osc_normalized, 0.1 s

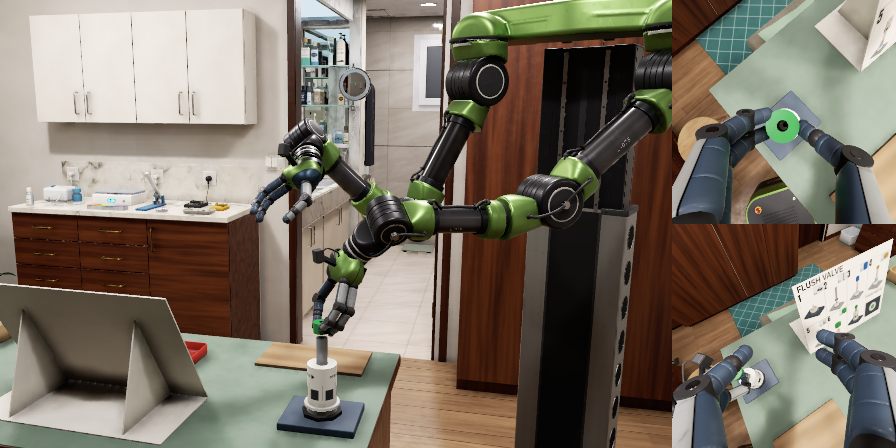R 644 -397 1191, 76 -4 -65, -6 -100 -2, 70, tips 0 -44 146, 12 43 147, -12 43 147. L 665 -252 997, 48 -12 -87, -38 -92 -8, 24, tips 0 21 145, 12 -20 146, -12 -20 146. Base. Camera 1543 442 1399, -78 -59 -18, -60 80 1

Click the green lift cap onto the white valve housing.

[-0.001, -0.001, 0.003, 0.000, 0.000, 0.000, -0.11, 0.000, 0.000, 0.000, 0.000, 0.000, 0.000, 0.000, 0.000, 0.000, 0.000, 0.000, 0.000, 0.000, 0.000, 0.000, 0.86, 0.000, 0.000, 0.000, 0.000, 0.000, 0.000, 0.000, 0.000, 0.000, 0.000, 0.000, 0.000]
